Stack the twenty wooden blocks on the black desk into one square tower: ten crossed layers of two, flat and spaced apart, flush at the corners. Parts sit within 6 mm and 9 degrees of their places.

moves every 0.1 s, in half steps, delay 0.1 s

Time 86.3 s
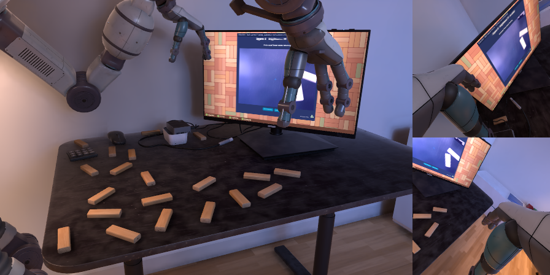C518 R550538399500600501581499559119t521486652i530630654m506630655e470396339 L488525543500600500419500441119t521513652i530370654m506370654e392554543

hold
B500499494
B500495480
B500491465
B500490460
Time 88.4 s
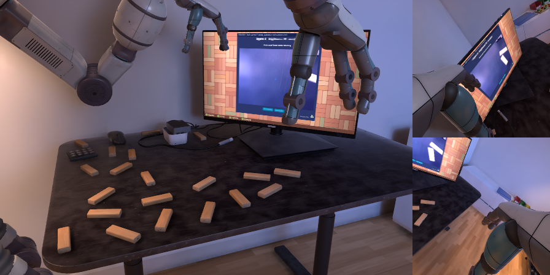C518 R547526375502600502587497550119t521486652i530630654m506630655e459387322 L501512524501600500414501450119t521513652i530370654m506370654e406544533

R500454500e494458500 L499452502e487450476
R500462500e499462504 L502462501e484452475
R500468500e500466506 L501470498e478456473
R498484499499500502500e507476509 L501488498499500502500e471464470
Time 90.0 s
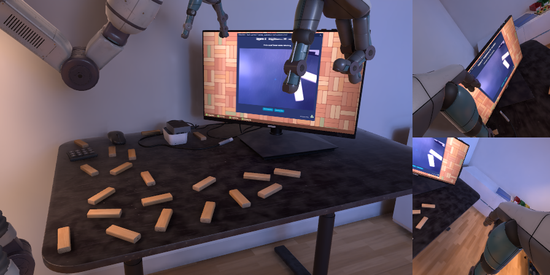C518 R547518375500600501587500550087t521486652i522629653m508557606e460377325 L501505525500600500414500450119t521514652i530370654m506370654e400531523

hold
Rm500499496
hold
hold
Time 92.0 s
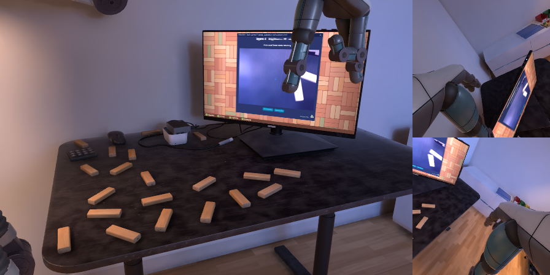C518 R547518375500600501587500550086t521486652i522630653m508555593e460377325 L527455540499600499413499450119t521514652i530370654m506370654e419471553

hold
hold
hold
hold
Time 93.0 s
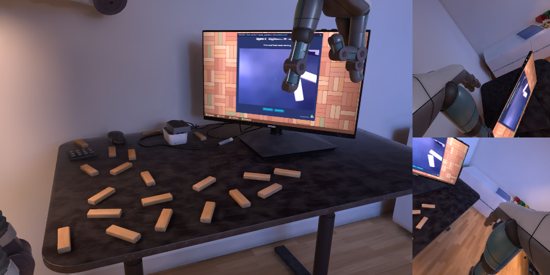C518 R547518374500600501587499550086t521486652i522630653m508555593e460377325 L527455540499600500413499450119t521514652i530370654m506370654e419472553

R505506493501500496500
R503506491501500496500
R503508491501500496500
R505510491502500494500
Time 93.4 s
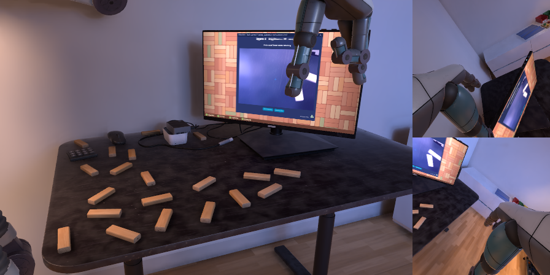C518 R548519373503600502587497550086t521486652i522630653m508555593e459380321 L527455540499600500413499450119t521514652i530370654m506370654e419472553

R505512491502502494500
R506512489502502494500
R506514489503500492500
R507518488503500492500e488546451
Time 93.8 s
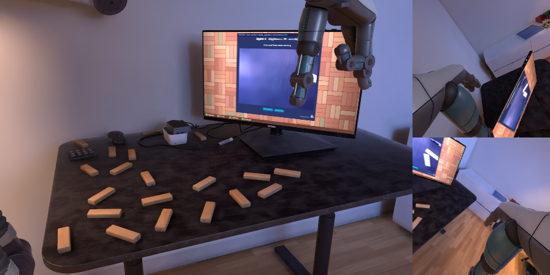C518 R549522371507600504587492549086t521486652i522630653m508555593e458387313 L527455540499600499413499450119t521514652i530370654m506370654e419472553

R507520488503502492500e488550451
R506520489503502492500e488552453
R506524489501502492500e488558453
R507528492501502492500
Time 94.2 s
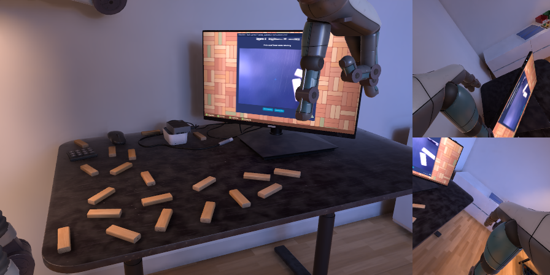C518 R551527368512599505587487548086t521486652i522630653m508555593e455397304 L527455540499600499413499450119t521514652i530370654m506370654e419472553

R511528493503502492500
R511530493501502492500e485572454
R510532495501504492500e485584454
R510534495501504492500e485586458
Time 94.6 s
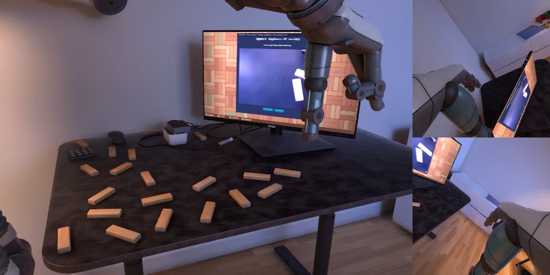C518 R553533367518598506587482546086t521486652i522630653m508555593e453412295 L527455540499600499413499450119t521514652i530370654m506370654e419472553

R514534497501504492500e484586462
R513538499501506492500e486590467
R512544502498506493500e488594474
R515542506498506495500e487596476
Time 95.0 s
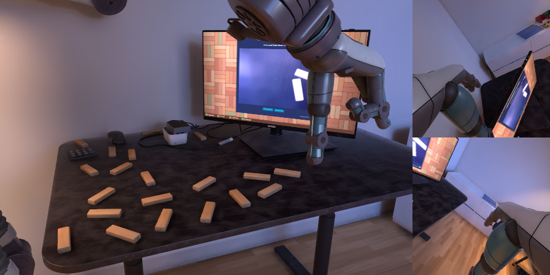C518 R556541367523597505588477542086t521486652i522630653m508555593e450430288 L527455540500600500413499450119t521514652i530370654m506370654e419472553

R512546507497504497500e489600483
R511550510497504497500e491600490
R510548519499504497500e492600497
R506552524498504499500e496600505
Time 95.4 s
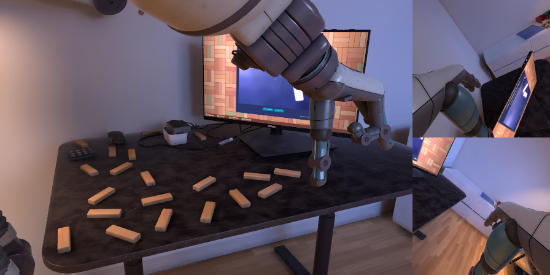C518 R559551369524597502589477540086t521486652i522630653m508555593e448452286 L527455540499600500413499450119t521514652i530370654m506370654e419472553

R504552529497502501500e497598509
R503548537497502501500
R498554540497502503500
R498550546497498503500e499594527
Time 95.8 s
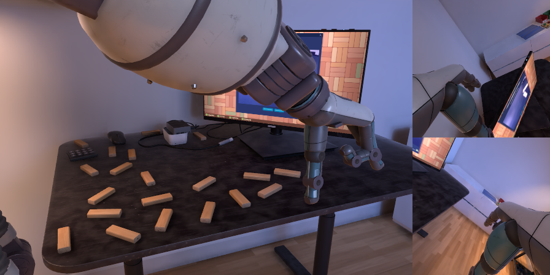C518 R559563376522597500590479539086t521486652i522630653m508555593e448472289 L527455540499600500413499450119t521514652i530370654m506370654e419472553

R495548554496496505500e499594532
R491548559498496506500e499592536
R490548562497496508500e502588541
R492538567498494506500e502582546
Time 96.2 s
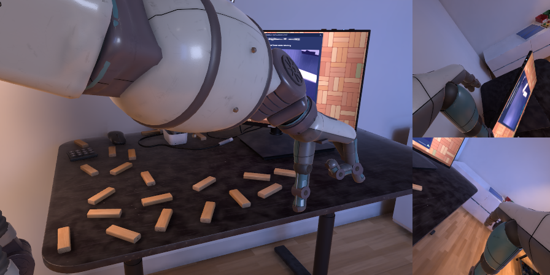C518 R557573388518598499589484542086t521486652i522629653m508555593e448491297 L527456540499600500413499450119t521514652i530370654m506370654e419472553

R489536571497494508500e504576548
R483540570499492508500e503572550
R484534573500492506500e502568552
R485524575500490506500e504562553
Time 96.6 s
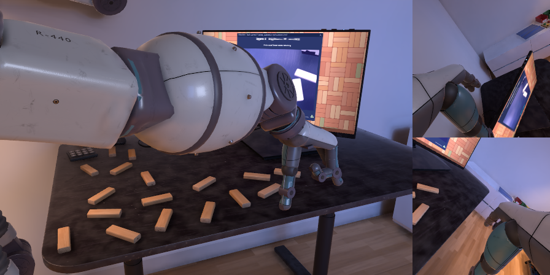C518 R554581404512599499588490547086t521486652i522629653m508555593e449507307 L527455540499600500413499450119t521514652i530370654m506370654e419472553

R483524575499490508500e505558555
R482522572499490508500e506554553
R484514573500490506500e504548553
R483512570500490504500e503542550
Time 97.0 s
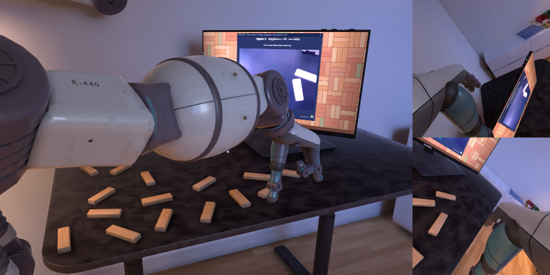C518 R550586419506600499584495554086t521486652i522629653m508555593e450518319 L527455540499600500413499450119t521514652i530370654m506370654e419472553

R482510566500490504500e504538548
R482510561500490504500e504534546
R483510558500490504500e503530544
R486502555500490504500e504524540
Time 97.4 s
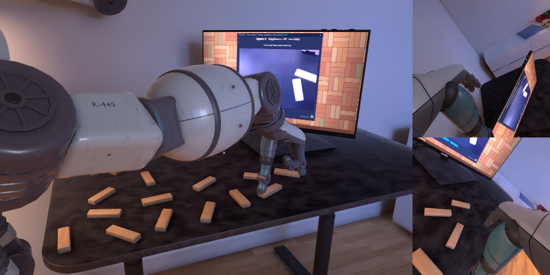C518 R546588433503600500580498560086t521486652i522629653m508555593e451526329 L527455540499600500413499450119t521514652i530370654m506370654e419472553

R486500548500490504500e503520537
R485504539501492503500e502520530
R489500534499494502500e501516526
R491500529499496502500e502512522
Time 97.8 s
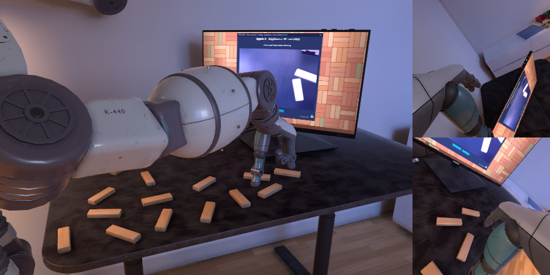C518 R543588442501600500576500565086t521486652i522629653m508555593e451530336 L527455540499600500413499450119t521514652i530370654m506370654e419472553

R495498524502496501500e502508518
R495502513e498506510
R495502507499498502500
hold
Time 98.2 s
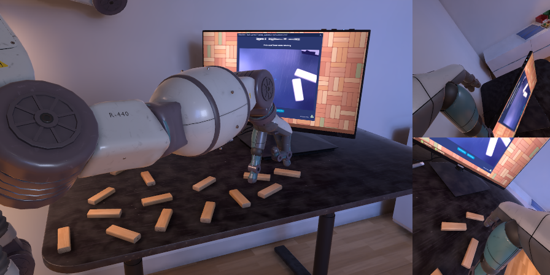C518 R542588446500600500575500566086t521486652i522629653m508555593e452531338 L527455540499600500413499450119t521514652i530370654m506370654e419472553

hold
hold
hold
hold
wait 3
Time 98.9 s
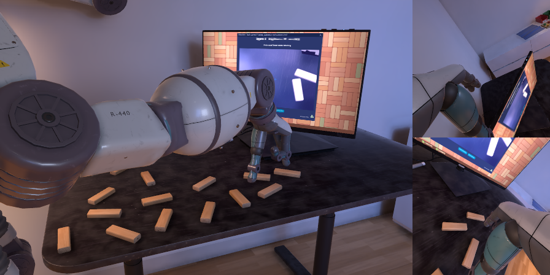C518 R542588446500600500575500566086t521486652i522629653m508555593e452531338 L527455540499600500413499450119t521514652i530370654m506370654e419472553

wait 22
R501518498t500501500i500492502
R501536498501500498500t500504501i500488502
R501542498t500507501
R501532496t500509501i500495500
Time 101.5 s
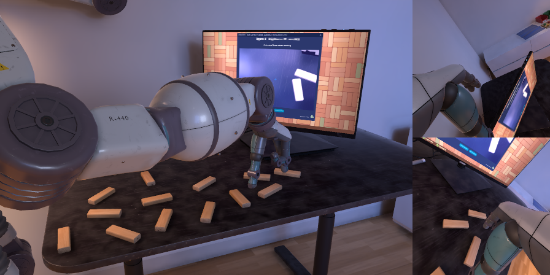C518 R542594446500600500575500566076t522490653i522618655m508555593e450533339 L527455540499600500413499450119t521514652i530370654m506370654e419472553

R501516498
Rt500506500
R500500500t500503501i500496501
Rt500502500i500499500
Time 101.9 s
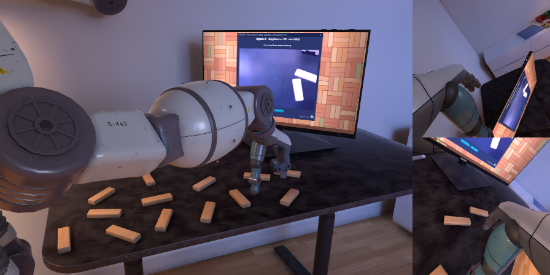C518 R542596445501600500575500566066t522499654i522615655m508555593e450533339 L527455540499600500413499450119t521514652i530370654m506370654e419472553

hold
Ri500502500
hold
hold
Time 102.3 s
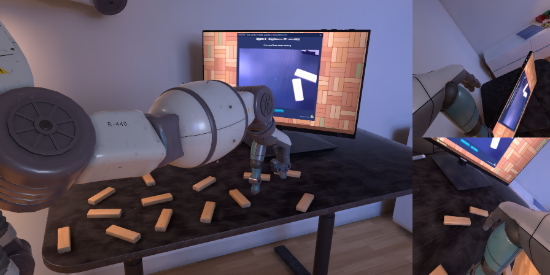C518 R542596445501600500575500566066t522499653i522617655m508555593e450533339 L527455540499600500413499450119t521514652i530370654m506370654e419472553

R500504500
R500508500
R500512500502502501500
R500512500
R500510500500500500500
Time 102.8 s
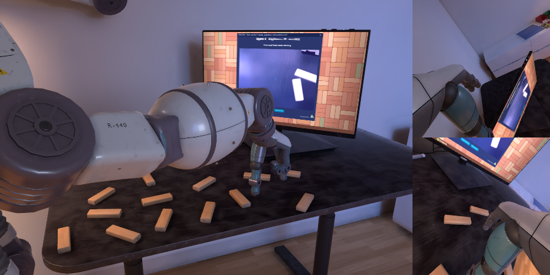C518 R542598445500600501575499566066t522499653i522617655m508555593e449534340 L527455540499600500413499450119t521514652i530370654m506370654e419472553

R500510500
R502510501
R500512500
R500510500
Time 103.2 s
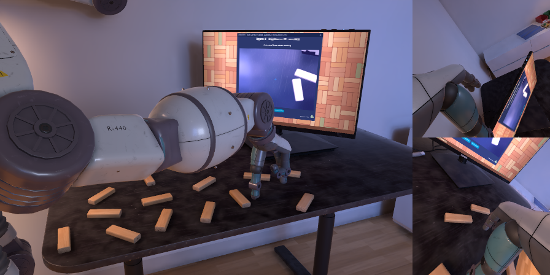C518 R542600445500600500575500566066t522499653i522617655m508555593e449534340 L527455540499600500413499450119t521514652i530370654m506370654e419472553

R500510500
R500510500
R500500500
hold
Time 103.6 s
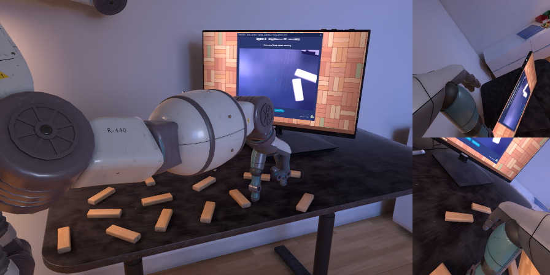C518 R542601445500600500575499566067t522499653i522617655m508555593e449535341 L527455540500600500413499450119t521514652i530370654m506370654e419472553

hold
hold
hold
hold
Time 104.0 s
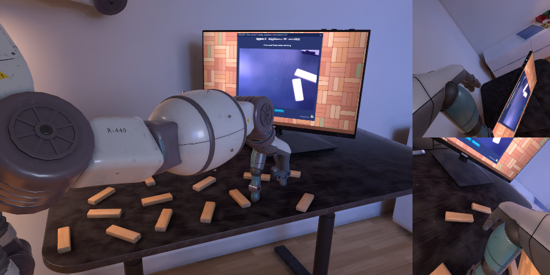C518 R542601445500600500575499566067t522499653i522617655m508555593e449535341 L527455540499600500413499450119t521514652i530370654m506370654e419472553

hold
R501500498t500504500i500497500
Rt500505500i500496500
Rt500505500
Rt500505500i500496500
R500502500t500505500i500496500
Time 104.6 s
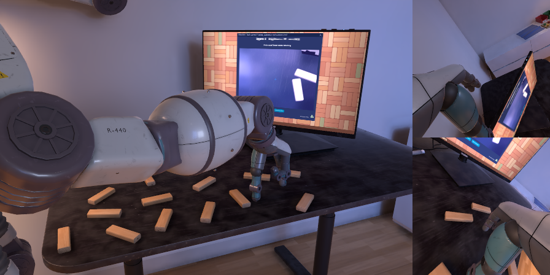C518 R542601445500600500575499566058t522505653i522612655m508555593e449534341 L527455540499600500413499450119t521514652i530370654m506370654e419472553

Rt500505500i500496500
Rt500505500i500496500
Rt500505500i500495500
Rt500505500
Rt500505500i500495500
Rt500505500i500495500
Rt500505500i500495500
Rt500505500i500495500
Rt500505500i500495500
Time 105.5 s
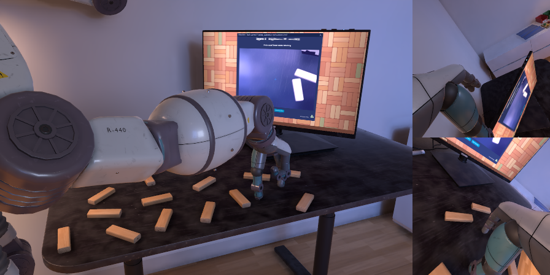C518 R542601445500600500575499566046t522513653i521604655m508555593e449534341 L527455540499600500413499450119t521514652i530370654m506370654e419472553

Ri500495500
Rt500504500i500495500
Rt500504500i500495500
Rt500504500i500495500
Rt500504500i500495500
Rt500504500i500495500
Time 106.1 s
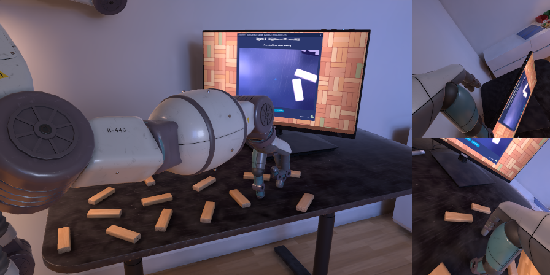C518 R542601445500600501575499566036t521520653i521597655m508555593e449534341 L527455540499600500413499450119t521514652i530370654m506370654e419472553

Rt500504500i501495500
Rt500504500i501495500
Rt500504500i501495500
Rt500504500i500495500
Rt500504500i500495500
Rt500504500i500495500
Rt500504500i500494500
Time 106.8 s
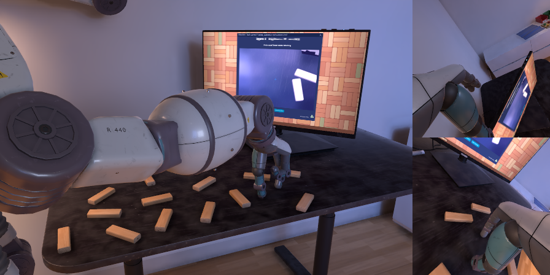C518 R543601445501600501575499566028t521525653i522591655m508554593e449534341 L527455540499600500413499450119t521514652i530370654m506370654e419472553

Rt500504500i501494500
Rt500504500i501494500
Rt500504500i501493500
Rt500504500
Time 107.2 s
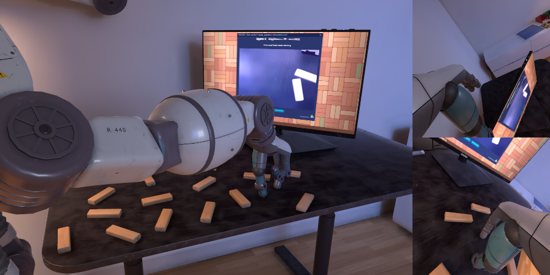C518 R543601445501600501575499566023t521528653i522588655m508554593e449534341 L527455540499600500413499450119t521514652i530370654m506370654e419472553

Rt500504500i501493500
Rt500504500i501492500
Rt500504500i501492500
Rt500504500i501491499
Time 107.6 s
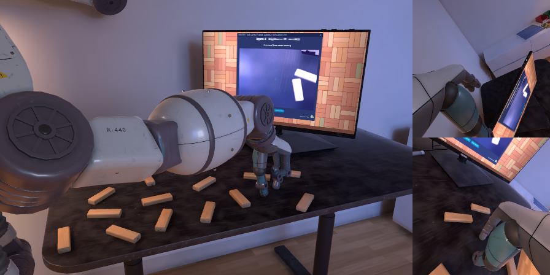C518 R543601445501600501575499566015t521533653i523582656m508554593e449534340 L527455540499600500413499450119t521514652i530370654m506370654e419472553

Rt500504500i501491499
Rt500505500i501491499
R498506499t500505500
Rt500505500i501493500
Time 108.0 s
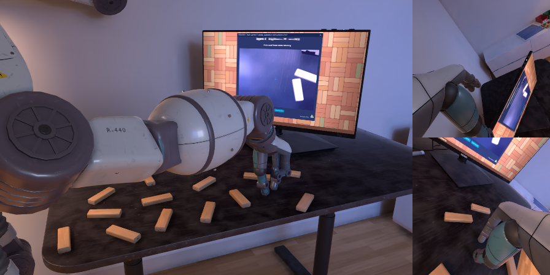C518 R543601445501600501575499566006t522538653i524573655m508554593e449534340 L527455540499600500413499450119t521514652i530370654m506370654e419472553

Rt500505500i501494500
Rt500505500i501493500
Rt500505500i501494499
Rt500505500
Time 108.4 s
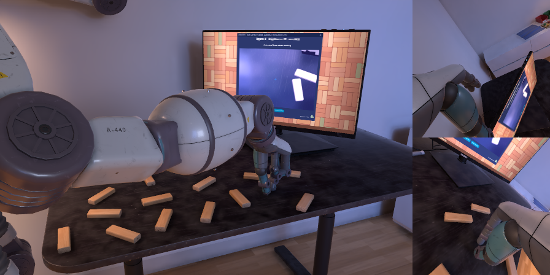C518 R543601445501600501575499566000t522544653i524569656m508554593e449534341 L527455540499600500413499450119t521514652i530370654m506370654e419472553

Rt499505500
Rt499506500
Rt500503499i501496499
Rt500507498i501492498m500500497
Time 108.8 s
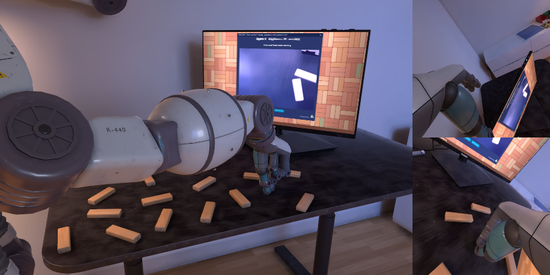C518 R542601445500600500575499566000t521548654i525566655m508554593e449534341 L527455540500600500413499450119t521514652i530370654m506370654e419472553

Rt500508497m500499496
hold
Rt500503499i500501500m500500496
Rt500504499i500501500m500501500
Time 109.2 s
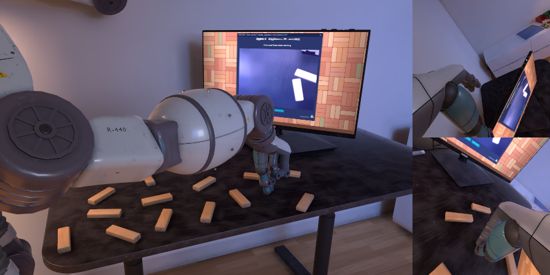C518 R542601445500600500575500566000t521548654i525563655m508554589e449534341 L527455540500600500413499450119t521514652i530370654m506370654e419472553

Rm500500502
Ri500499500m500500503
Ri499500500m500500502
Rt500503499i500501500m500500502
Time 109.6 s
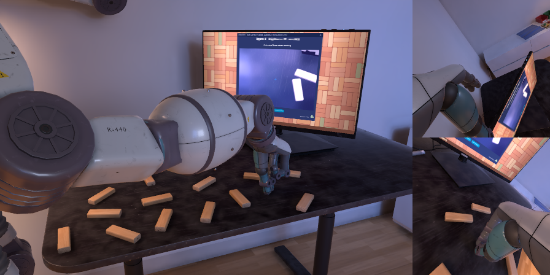C518 R542601445500600500575500566000t521547654i525564655m508554591e449534341 L527455540499600500413499450119t521514652i530370654m506370654e419472553

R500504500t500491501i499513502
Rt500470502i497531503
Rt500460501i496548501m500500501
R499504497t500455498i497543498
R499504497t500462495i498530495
